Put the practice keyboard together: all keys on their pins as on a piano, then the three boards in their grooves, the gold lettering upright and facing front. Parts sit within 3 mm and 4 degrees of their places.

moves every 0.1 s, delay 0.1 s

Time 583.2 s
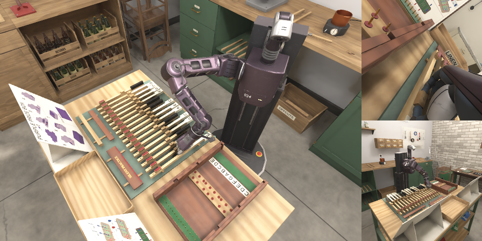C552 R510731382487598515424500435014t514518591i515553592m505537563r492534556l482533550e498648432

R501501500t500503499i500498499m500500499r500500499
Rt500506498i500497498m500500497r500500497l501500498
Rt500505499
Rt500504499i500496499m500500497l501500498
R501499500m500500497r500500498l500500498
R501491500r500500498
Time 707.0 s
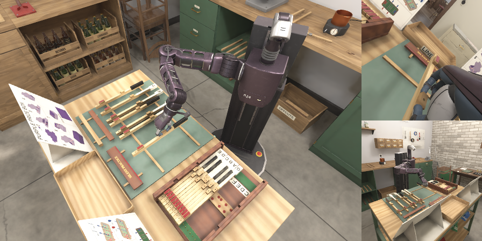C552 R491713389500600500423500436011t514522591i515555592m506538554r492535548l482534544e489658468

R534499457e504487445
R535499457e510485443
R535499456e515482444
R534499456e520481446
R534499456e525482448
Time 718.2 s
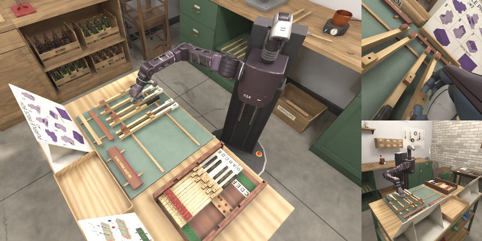C552 R445725461500600500424500436011t514522591i515554592m506536556r492533551l482533546e513682519

R513467483e496497497
R522476471m500501499r500501499l500501499e495496496
R529487462e493495494
R532495457e490494491
R533500456500500500500e488493489
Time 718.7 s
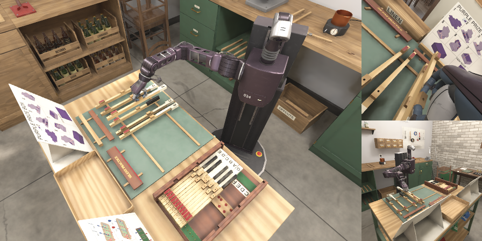C552 R456713445499600500423500436011t514522591i515554592m506537554r492535549l482535544e510680516

R534500456e485493484
R534500456
R534500456
R534500457
R534499457
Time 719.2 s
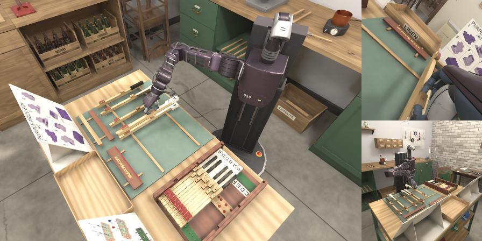C552 R474713422499600501423500436011t514522591i515554592m506537554r492535549l482535544e500673504

R534499456
R534499456
R534500457
R534500456
R534499456e491478444
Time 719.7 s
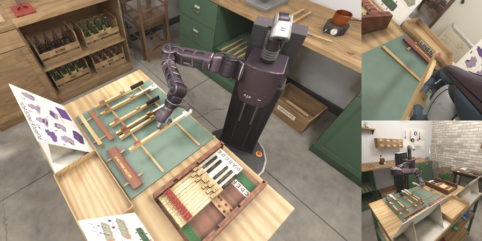C552 R490713401499600501423500436011t514522591i515554592m506537554r492535549l482535544e490663479

R534499457e497478441
R534499457e503474440
R534500457e510473439
R534498457499500501500e517472439
R534499457e522477441
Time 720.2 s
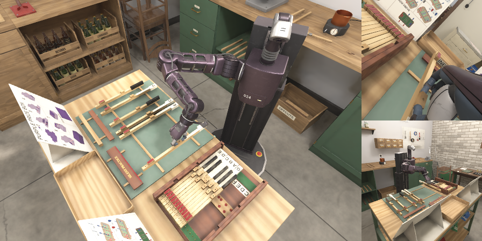C552 R508713378499600501423500436011t514522591i515554592m506537554r492535549l482535544e493649445

R534499457e524483447
R534499458e529485449
R534498457e532490452
R534498458e532498456
R534499458e533501460
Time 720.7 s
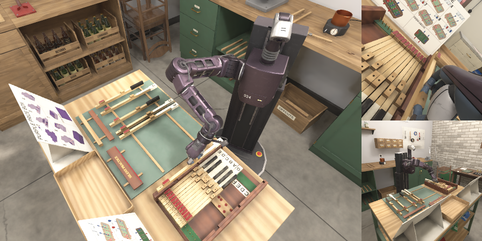C552 R528713352499600500423499436011t514522591i515554592m506537554r492535549l482535544e509642418

R534499458e539498461
R534499458e541500464
R533500458e540508467
R531506462
R525512469
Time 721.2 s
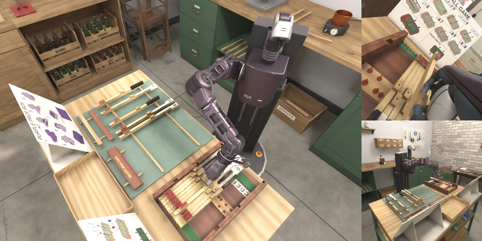C552 R545714330499600501423500436011t514522591i515554592m506537554r492535549l482535544e530646399

R516517480499500501500
R507518491
R502511499
hold
R500499501
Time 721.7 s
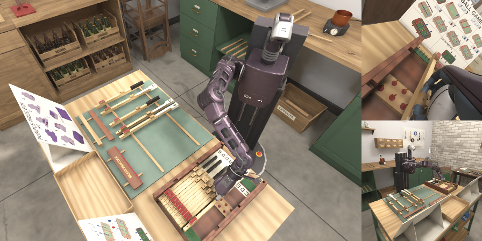C552 R549721324498600500423499436011t514522591i515554592m506537554r492535549l482535544e536652394

hold
hold
hold
R501500501
R501500502
R501499502
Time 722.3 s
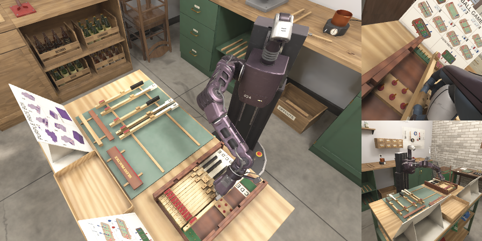C552 R549721324498600500423499436011t514522591i515554592m506537554r492535549l482535544e536652395

hold
hold
hold
R498499502502500501500
R496499503503499501500
R496500503
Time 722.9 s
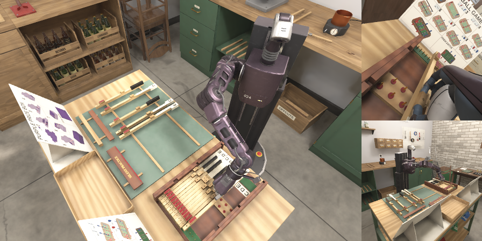C552 R548721325497600502424499435011t514522591i515554592m506537554r492535549l482535544e535652395

R498501503501500499500
R499503502
R500505501501500499500
R501508500
R502510500
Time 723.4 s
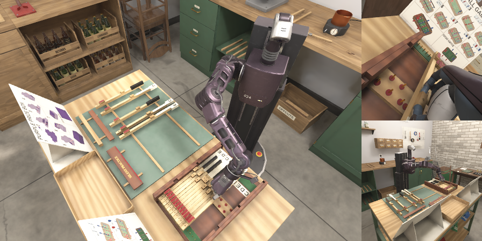C552 R547724326499600504424502435011t514522591i515554592m506537554r492535549l482535544e534654395

R502510501499500502500
R501509501498500502500
R501506501
hold
hold
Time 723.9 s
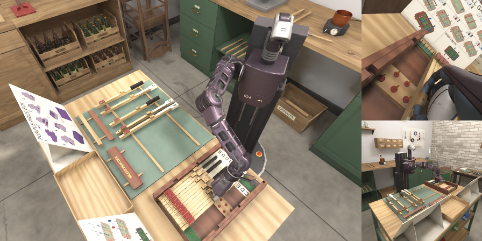C552 R547727326497600502424499435011t514522591i515554592m506537554r492535549l482535544e535656394

R501500501500500501500t500503499i500496499
Rt500501500i500498500
Rt500499500i500501500
Rt500496500i500503499
Rt500494500i500505499
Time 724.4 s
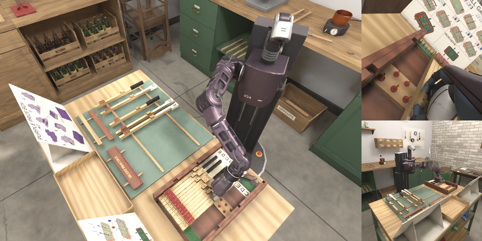C552 R547727326496600502424499435015t514520591i514557592m506537554r492535549l482535544e535656394

R501499500t499491500i499510499m500499504r500499502l500500502
Rt499495500i499507500m500500505r500498503l500498504
Rt499499500m500500505r500499505l500499503
Rm500500504l500500502
Rr500501503l500500501
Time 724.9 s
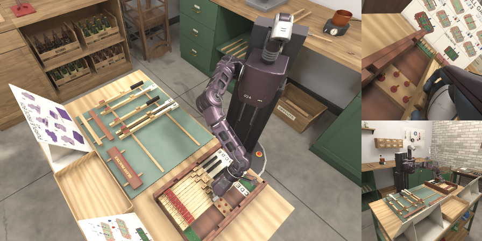C552 R547727326497600502424499435024t513514591i513565592m506537560r492533553l482534547e535656394

R500498501m500500502l501499503
R500490501
R499482502l500500501
R493477511l500500501
R485477523
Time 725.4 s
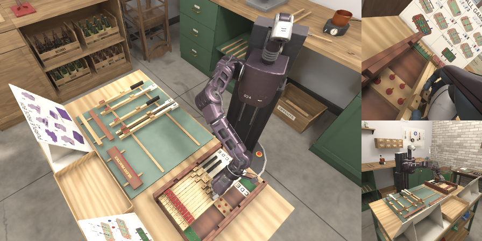C552 R546721328496600502424499435024t513515591i513565592m506537562r492534555l482533550e532652396

R476486534
R470495541500500499500e463484530
R468500544
R468500545
R469500544
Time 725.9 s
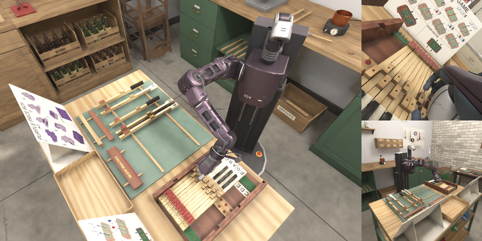C552 R530718348497600501424499435023t513515591i513565592m506537562r492534555l482533550e513644413

R469501544e469496540
R468501545500501500500e471496544
R469500545e473499547
R469500545500500499500e475503551
R468500544e477508555
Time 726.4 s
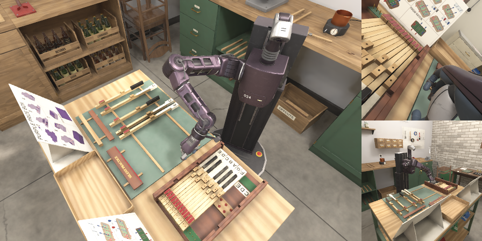C552 R511718374498600500424499435023t513515591i513565592m506537562r492534555l482533550e497643437

R468500544e478518561
R469500544e482528565
R469500544e489532566
R469501544e495536570
R469501543e503536567
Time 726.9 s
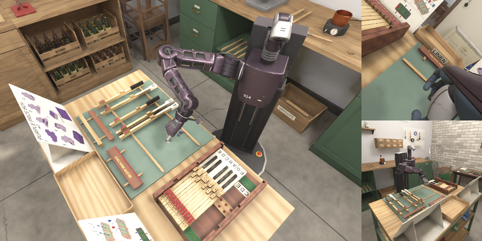C552 R496718396499600500424499435023t513515591i513565592m506537562r492534555l482533550e489658472

R468501544500501500500
R468500544500501499500
R468500543
R468500543e523522545
R469501543e525518541
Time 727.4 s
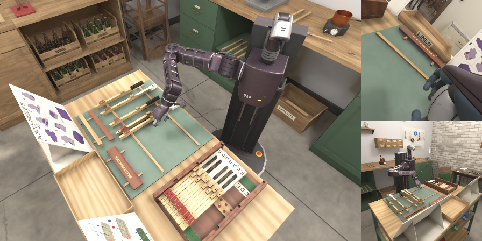C552 R478718419500600500423500436023t513515591i513565592m506537562r492534555l482533550e499674502

R471506541
R475512534500500500500
R484517522
R493518509
R498512502
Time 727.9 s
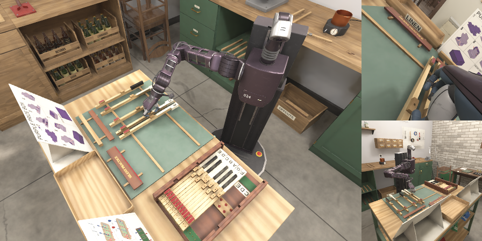C552 R467725434500600500424500436023t513515591i513565592m506537562r492534555l482533550e507678513

hold
hold
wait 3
R501499498
R501499497
hold
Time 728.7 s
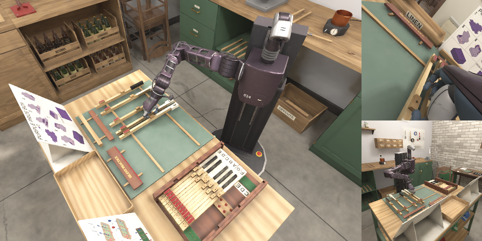C552 R467726434500600500423500436023t513515591i513565592m506537562r492534555l482533550e507678513

R501500499
hold
R501501500t501504500i501495500
R501505500
R501510500i500495500
R501510500t500502499i500495500e501505500
R501508500i500495500e501505500
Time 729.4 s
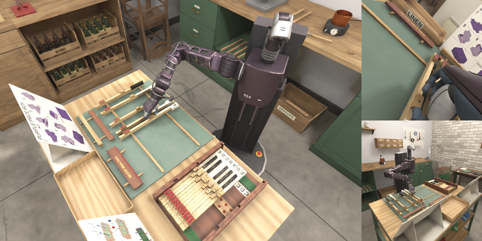C552 R467729434500600500423500436017t514518591i514559592m506537562r492534555l482533550e507679513

Rt500503500i501495500e500500500
Rt500503500i500495500
Rt501504500i500501500
Rt500500499i500498499l500500499
Rt500503499i501495498m500500498r500500498l500500498
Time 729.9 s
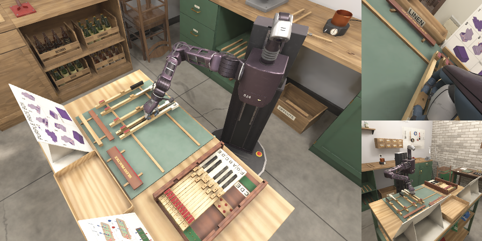C552 R467731434500600500423500436012t514521590i515554592m506537562r492534555l482533549e507679513

R500500499i501494498m500500497
Rt500504499i501495498r500500498l501500498
Ri501495498m500500497r500500498l501500498
R501498499r500500498
R501491499m500500497r499500498l500500498
R501481499
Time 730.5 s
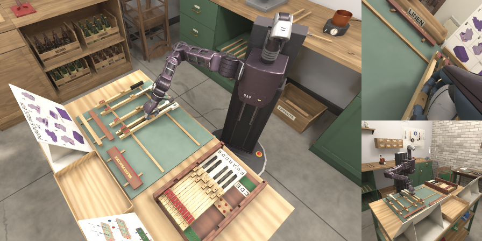C552 R467730434500600500423500436011t514522591i515554592m506537558r492534552l483533547e507679513

R502470498m500500497r500500498l500500498
R505463494e497499496
R513467482
R523477469
R530489460m500501500r500501499l500501499
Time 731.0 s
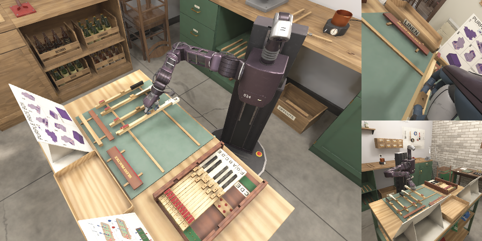C552 R472714427500600500423500436011t514522591i515554592m506537554r492534549l482533545e503676509

R533496456
R534499455
R534500454
R534500455
R535499455
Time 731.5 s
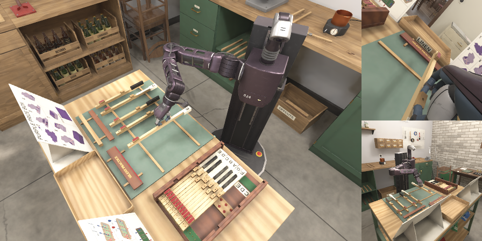C552 R490713403500600501423500436011t514522591i515554592m506538554r492535549l482534544e491664484

R534499456500500501500e491478442
R534500455e497475438
R534499455e504474437
R535499455e511473437
R535499455e518472439
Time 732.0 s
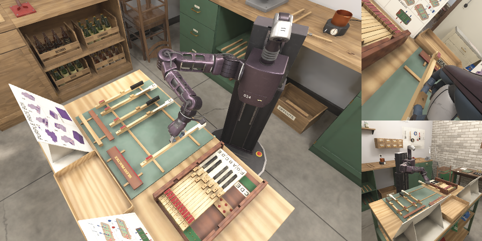C552 R506713382499600501423500436011t514522591i515554592m506538554r492535549l482534544e491651450

R534499456e523477443
R534498456e528480446
R535498456e532484448
R534499457e532493453
R534500456499499501500e533500456
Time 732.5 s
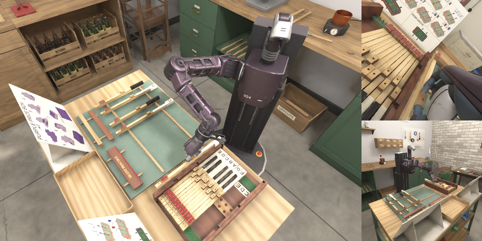C552 R524713358499600501423500436011t514522591i515554592m506538554r492535549l482534544e507642421

R534499457e536500460
R535499457e541499462
R534499457e541504465
R534500457e540512468
R531505460e538519471
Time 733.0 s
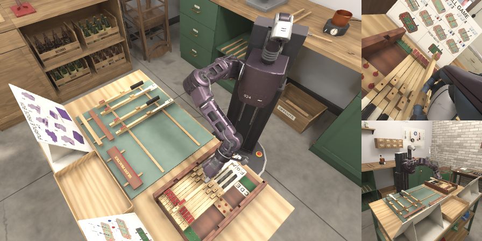C552 R544713332498600501424499435011t514522591i515554592m506538554r492535549l482534544e529644400

R526512466
R516517479
R507518492
R501511499
R500504500
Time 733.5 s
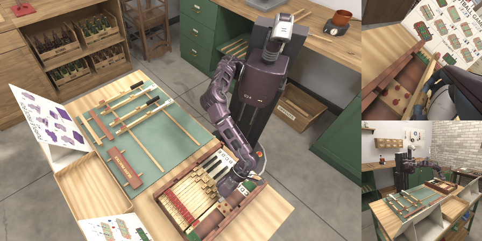C552 R551721321498600501424499435011t514522591i515554592m506538554r492535549l482534544e539653393

hold
hold
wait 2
R501499502
R501499503
R500499502
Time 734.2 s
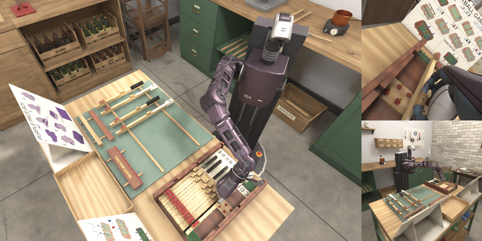C552 R551721322498600500424499435011t514522591i515554592m506538554r492535549l482534544e538653393

hold
hold
hold
R499499502
R497499503500501499500
R497500503500501498500
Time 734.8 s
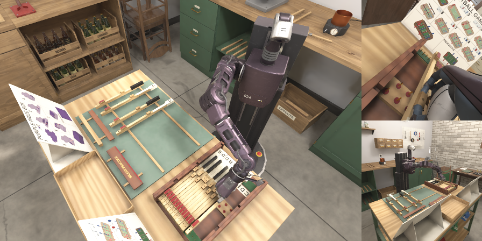C552 R550721322499600500423499436011t514522591i515554592m506538554r492535549l482534544e537653394

R498501503
R499503502501500499500
R500505501501500499500
R501508500
R501509500
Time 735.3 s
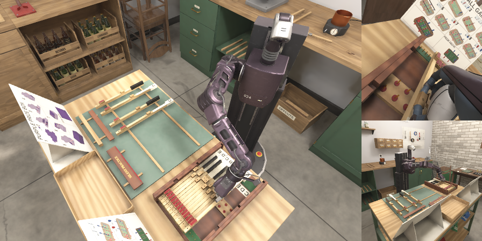C552 R550723323501600501423502436011t514522591i515554592m506538554r492535549l482534544e536655394

R501510501499500501500
R502509501498500502500
R501506501
hold
hold
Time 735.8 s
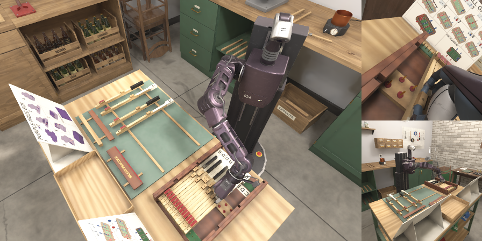C552 R550727323499600500423499436011t514522591i515554592m506538554r492535549l482534544e537657393

Rt500502499i500497499
Rt500500501i500499500
Rt500498500i500502500
Rt500495501i500504500
Rt499491499i499510499m500499502r500500502l500500501
Rm500499504
Rt499497499i499505499m500499506r500499505l500499504
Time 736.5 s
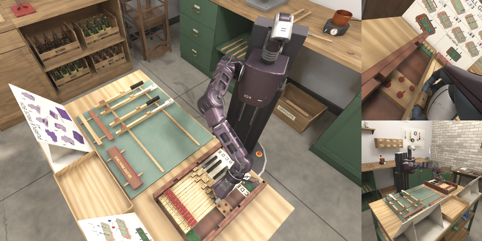C552 R550728323499600500423499436022t514515591i514562592m506537556r492535549l482534544e537657393

Rt500501500
Rm500500504r500499504
Rl500500503
R501494500
R501485501
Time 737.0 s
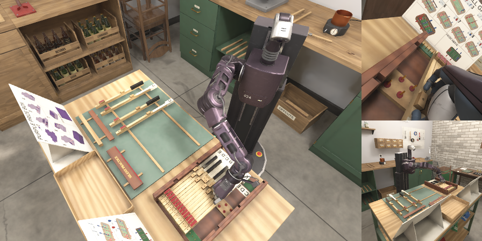C552 R550727323499600500423499436023t514515591i513564591m506536562r492533555l482533549e536657393

R496478507
R487477518
R477482530
R469491539
R465498543e461485532
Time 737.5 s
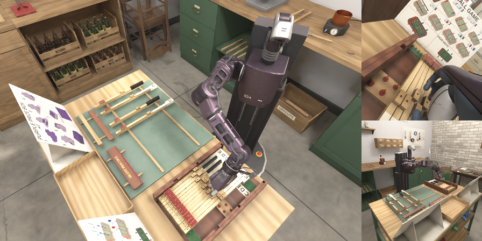C552 R541718334499600499423499436023t514515591i513564591m506536562r492533555l482533550e524648402

R464500544e463487535
R465500544e465491537
R466501544e466495540
R466501545e468497543
R465500544e471499546
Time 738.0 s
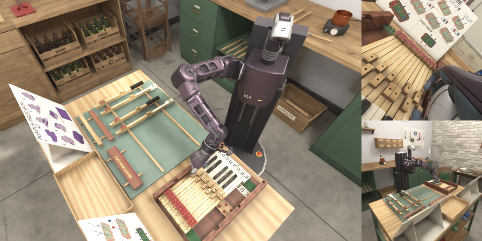C552 R521718357499600499423499436023t514515591i513564591m506536562r492533555l482533550e505643423

R465500544e473501550
R466501544e474510553
R466500544501500500500e475517559
R465500544e480523562
R465500543e486527564
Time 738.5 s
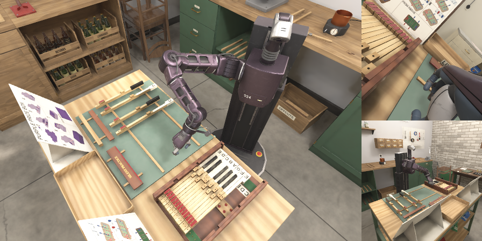C552 R504718379500600499423499436023t514515591i513564591m506536562r492533555l482533550e491650453

R466500543e492531566
R466500543e499531565
R465501543e505531561
R465501543
R465500544
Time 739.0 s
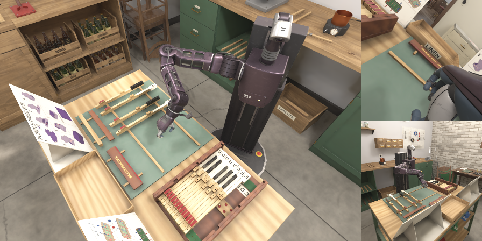C552 R483718404500600500423500436023t514515591i513564591m506536562r492533555l482533550e492666487

R466499543
R466500542e520523539
R465500542e520522533
R465501543e519518527
R465500543e518514523
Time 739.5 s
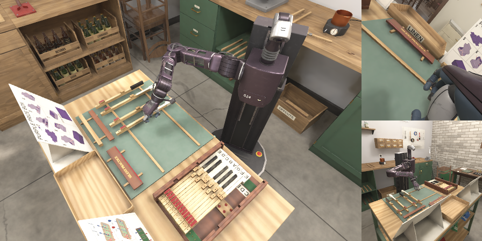C552 R463719428500600499423500436023t514515591i513564591m506536562r492533555l482533550e502677507

R465500543e514511516
R466503541e512508513
R469509539e509507509
R476513529
R487518516
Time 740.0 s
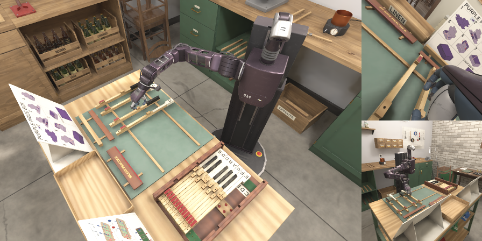C552 R447721447500600499423500436023t514515591i513564591m506536562r492533555l482533550e508681514

R496516505501500500500
hold
R501501499
hold
hold
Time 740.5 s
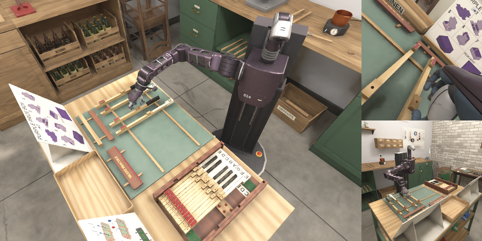C552 R445726450500600500423500436023t514515591i513564591m506536562r492533555l482533550e508681514

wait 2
R501500498
R501500497
hold
R501499499
hold
R501500500t500504500i500495501
R501505500
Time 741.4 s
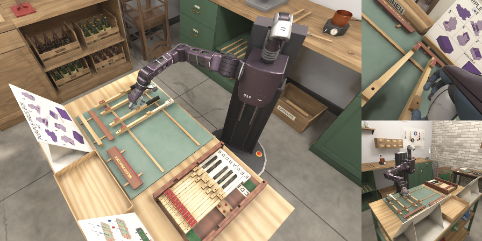C552 R445726449500600500423500436022t514515591i513563591m506536562r492533555l482533550e508681514

R500510501i500495500
R500510500500500501500i501495500
R501507499t501502500i501495500
R501503499t501503500i501495500
R501501500t500503500i500495500
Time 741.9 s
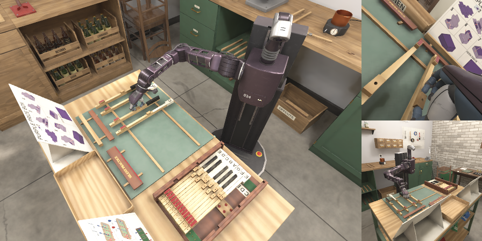C552 R445730450499600500423500436013t514520591i515555592m506536562r492533555l482533550e508681514

Ri500499500
Rt500501499i500498499l501500499
Rt500503498i501496497m500500497r500500498l501500498
hold
Rt500504499i501494498r500500497l500500498
Rm500500497l500500498
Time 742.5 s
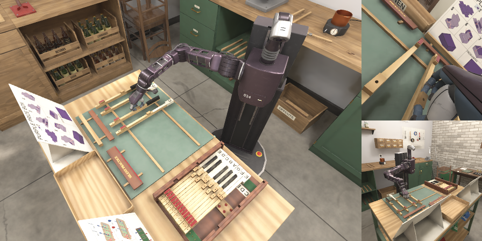C552 R445731450499600500423500436011t514522590i515554591m506537559r492533553l483533548e508681514

R501498499i501494499r500500498l500500498
R501490499m500500497r499500498l500500498
R501479499e500501500
R502468497e499500499
R505462493i501494497m500501498r500501499l500501499e497495498
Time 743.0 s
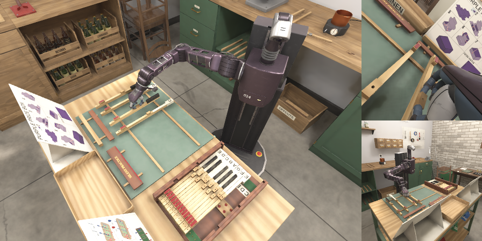C552 R445723450499600500423499436011t514522591i515554592m506537556r491533550l482533546e508682514

R515468480e494492495
R525479466e491493491
R532489458e488494486
R535497455r500501499l500501499
R535500454
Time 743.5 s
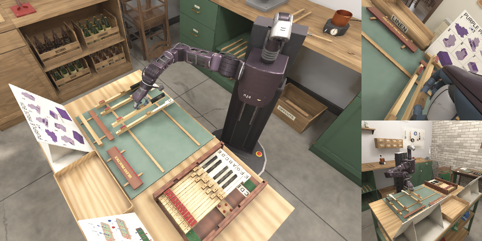C552 R458713433499600500423499436011t514522591i515554592m506538554r492534549l482534545e503677509

R535500454
R535499454
R536499454
R536500454
R536500454
